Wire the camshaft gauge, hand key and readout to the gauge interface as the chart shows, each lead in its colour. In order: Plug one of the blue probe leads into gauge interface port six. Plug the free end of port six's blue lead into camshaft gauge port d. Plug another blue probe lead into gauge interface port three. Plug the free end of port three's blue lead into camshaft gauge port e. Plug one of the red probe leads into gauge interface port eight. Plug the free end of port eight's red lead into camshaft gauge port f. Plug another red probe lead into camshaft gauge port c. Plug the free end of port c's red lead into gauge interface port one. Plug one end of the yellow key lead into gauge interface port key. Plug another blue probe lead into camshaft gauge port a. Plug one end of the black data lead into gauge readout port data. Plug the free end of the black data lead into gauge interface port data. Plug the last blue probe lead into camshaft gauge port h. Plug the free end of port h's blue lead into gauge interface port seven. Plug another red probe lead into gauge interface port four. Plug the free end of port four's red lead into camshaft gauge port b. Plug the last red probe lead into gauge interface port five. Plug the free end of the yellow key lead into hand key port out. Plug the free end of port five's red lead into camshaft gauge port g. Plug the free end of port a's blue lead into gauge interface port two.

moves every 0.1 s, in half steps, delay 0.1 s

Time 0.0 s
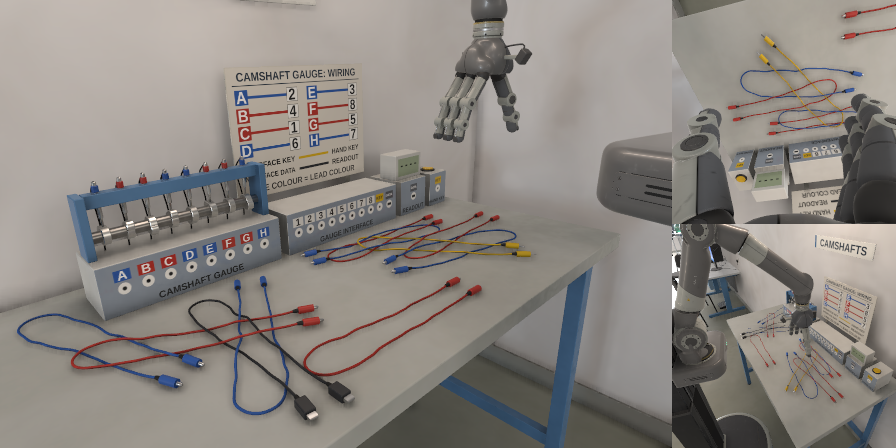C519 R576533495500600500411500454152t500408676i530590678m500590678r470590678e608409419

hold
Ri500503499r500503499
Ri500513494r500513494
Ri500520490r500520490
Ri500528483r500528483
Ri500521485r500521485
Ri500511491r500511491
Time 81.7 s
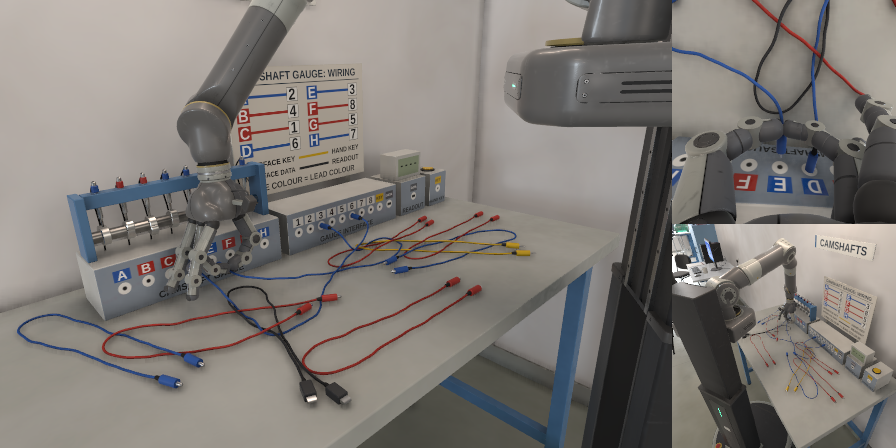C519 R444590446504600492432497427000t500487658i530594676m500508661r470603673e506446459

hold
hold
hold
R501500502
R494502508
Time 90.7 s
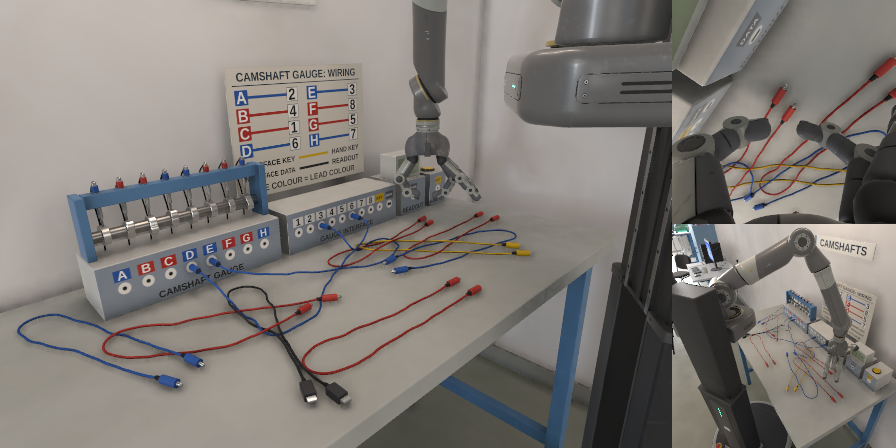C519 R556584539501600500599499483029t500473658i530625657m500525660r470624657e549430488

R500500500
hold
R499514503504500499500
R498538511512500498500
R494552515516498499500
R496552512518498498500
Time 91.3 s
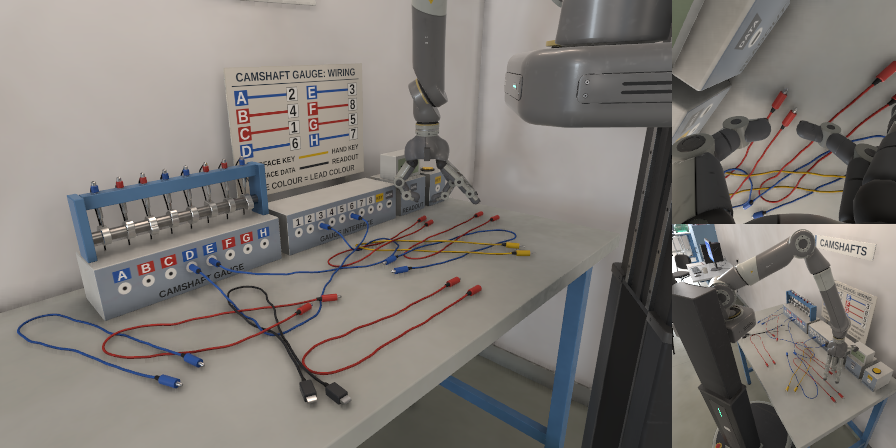C519 R555588540501600504599500483029t500473658i530625657m500525660r470624657e549432489

R499544509514500497500
R499534504508500497500
R499524503
R500518500503500501500
R500510500
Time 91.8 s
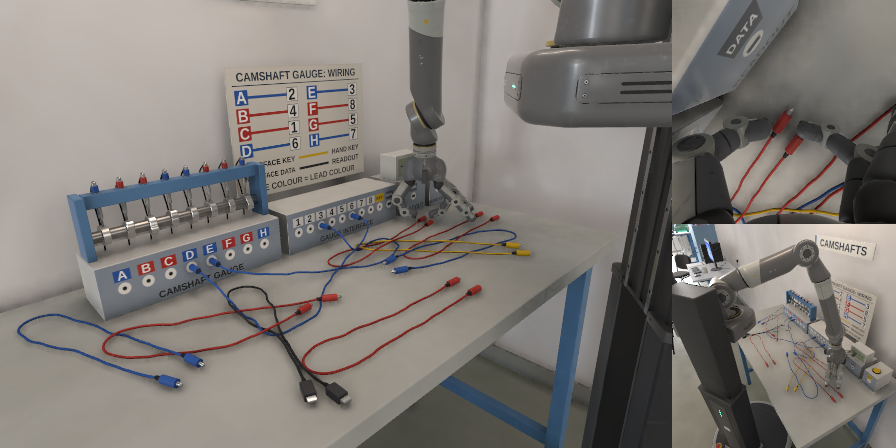C519 R555599542503599513599499484029t500473658i530625657m500525660r470624657e549440493

hold
hold
hold
R500502500t500507500m500494500
hold
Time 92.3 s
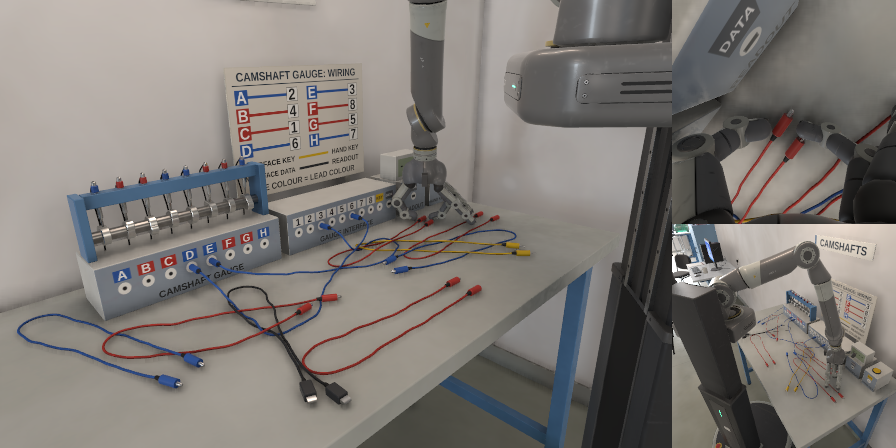C519 R555600542502599514599500484029t500473658i530625657m500525660r470624657e550441493

hold
R500500500t500503500m500494500
Rt500502500m500495500
Rt500503500m500494500
Rt500504500m500494500
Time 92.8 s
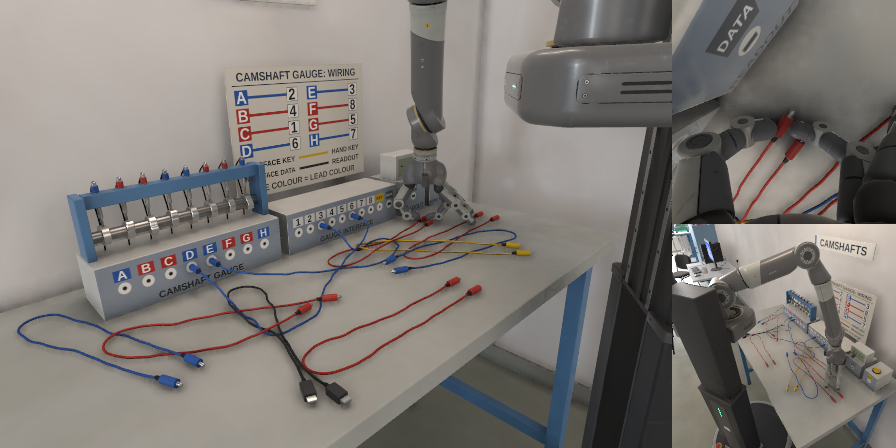C519 R555600542502599514599500484014t500479658i530625657m500516661r470624657e550441493

Rt500504500m500494500
Rt500501499m500497498
Rt500505496i500495504m500490493r500495504
Rt500509494i500493506m500484489r500493506
Rt500510494i500493506m500484490r500493506
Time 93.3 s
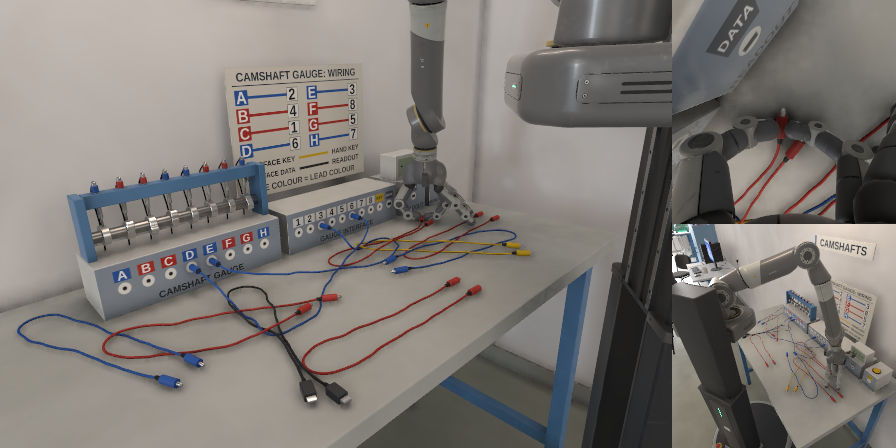C519 R555600542502599514599500484005t500483657i530622659m500511659r470622659e550441493

Rt500511494i500492506m500483490r500492506
R500498500i500492506m500483490r500492506
R500494500t500511494i500492506m500482490r500492506
R500490500i500492505r500492506
R506482494i500492505r500492505
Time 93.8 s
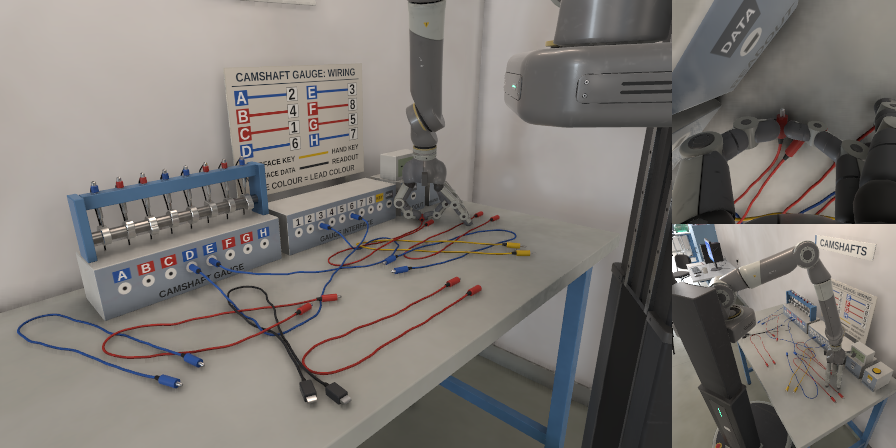C519 R555599542503599514599499484004t500483658i530611668m500510660r470615665e549441493

R515474482i500492505r500492505
R521470476i500492504r500492505
R523470473r500492505
R517480482i500496502r500492505
R508492491i500495502r500493504
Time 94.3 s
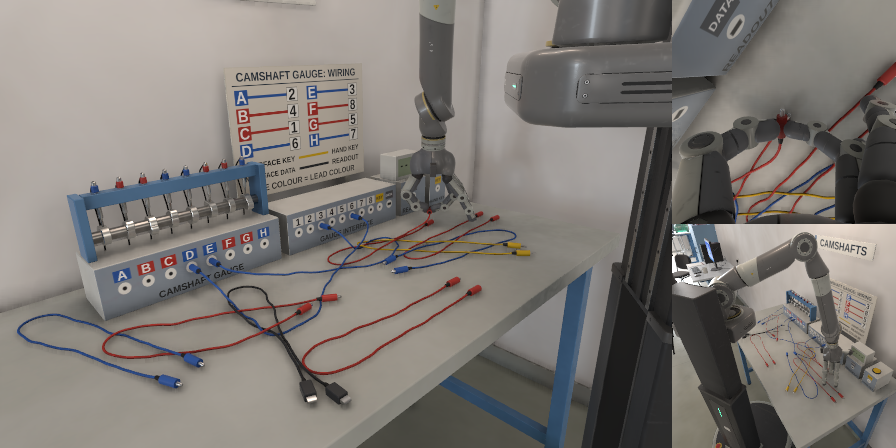C519 R559593538502599514599500484004t500483658i530599674m500510660r470604672e554433491

hold
hold
R501498497
R513492483
R521490468497500499500
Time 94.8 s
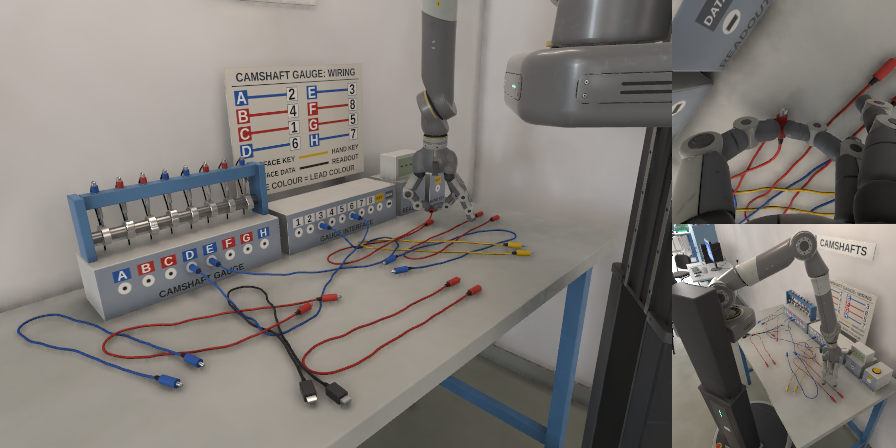C519 R560592536502599514599500484004t500483658i530594676m500510660r470597676e555431491

R507504459486500503500
R489522462476500504500
R486534477480500503500
R491534492490500501500
R499528496
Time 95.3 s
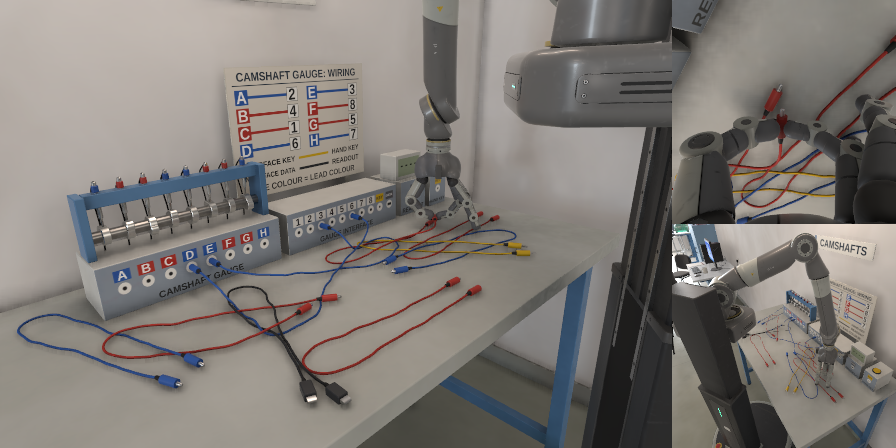C519 R560595528501600502599500484004t500483658i530594676m500510660r470597676e555433492

R501518497t500513493m500481488
R499514498
R501512497
hold
hold
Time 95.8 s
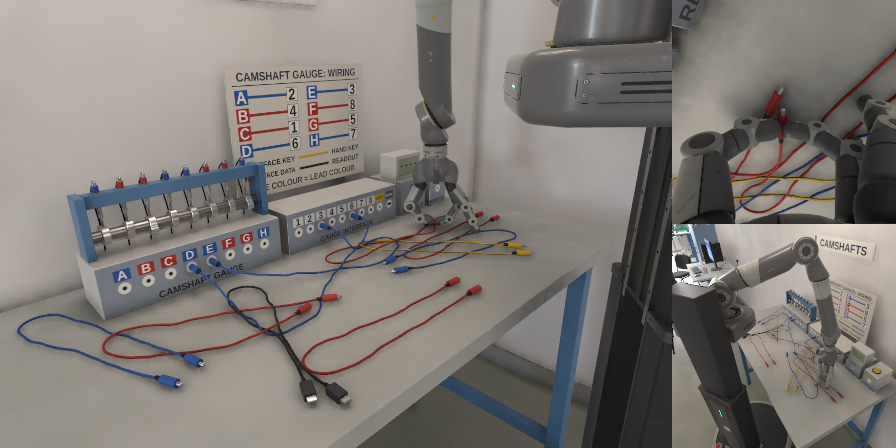C519 R560598527503600500599497484003t500484658i530596676m500510660r470599675e551437492

hold
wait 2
Rt500512493i500501500m500481488r500499500
R503506497t500508495i500506497m500489492r500508495
Rt500501498i500518490m500500497r500511494
R502504499t500497500i500518490m500507500r500523485
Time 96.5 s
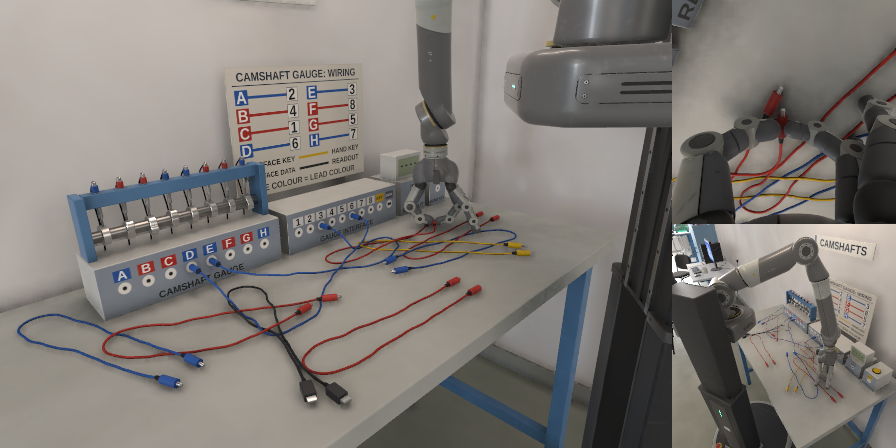C519 R560598527503600500599497484003t500484658i530597675m500510660r470599674e551437492

R502494499t500496500i500517489m500508500r500521485
R502482499t500496501i500515488m500507501r500519484
R504464494t500498500i500510491m500503500r500508493
R511448488r500502499
R528434469m500499500
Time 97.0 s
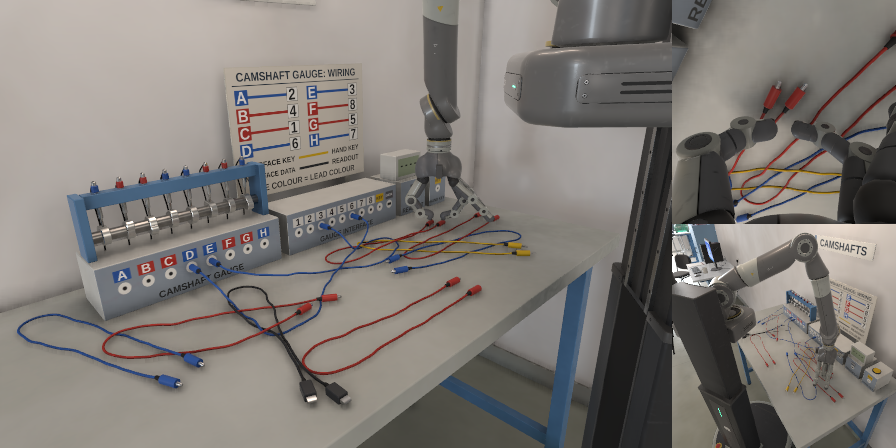C519 R561593526501600500599500484015t500480658i530623658m500518660r470627655e554433492

R543430452498496501500r500498502
R545440447498478501500
R538454455500456500500
R524472471499436498500
R512484485497424499500
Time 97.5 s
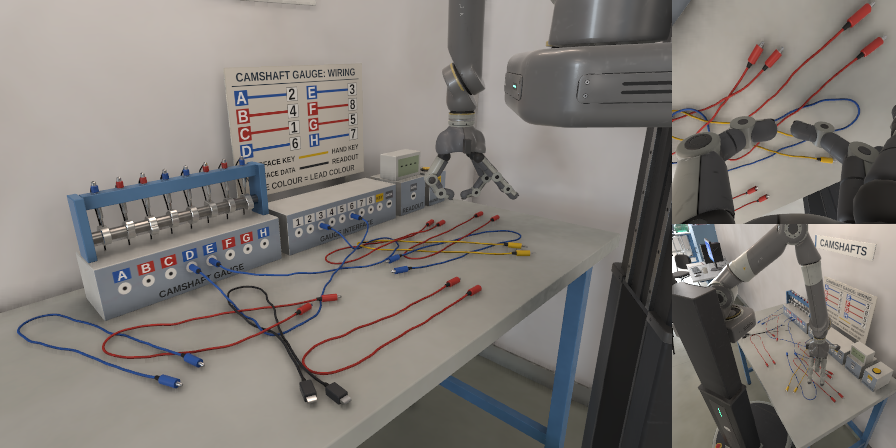C519 R571577515500600501600500507015t500480657i530624656m500518660r470625657e565415485

R508490491497420499500
R506490494498420501500e535490498
R506490492498420501500e535490498
R506492492500420500500e529492499
R504492492500420500500e527492497
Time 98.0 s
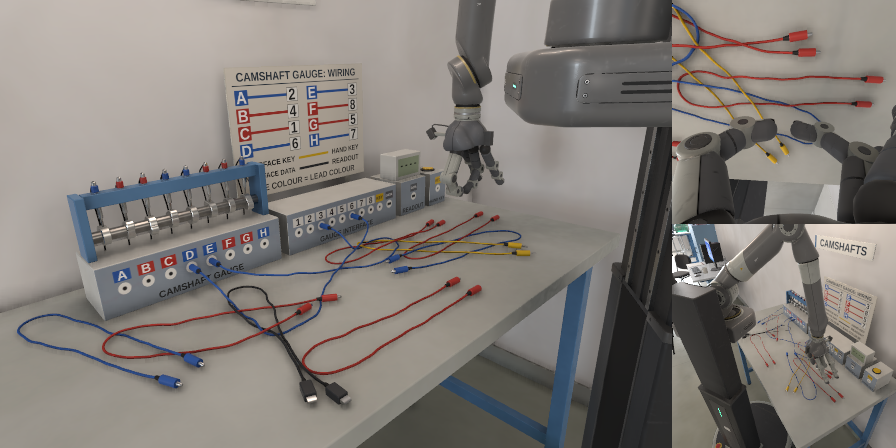C519 R573575513500600500572500570015t500480657i530624656m500518660r470625657e574411483

R502490495500420500500e526492495
R504490494500420500500e526492495
R504490494497420499500e526492495
R502490495497420499500
R501490496500422500500
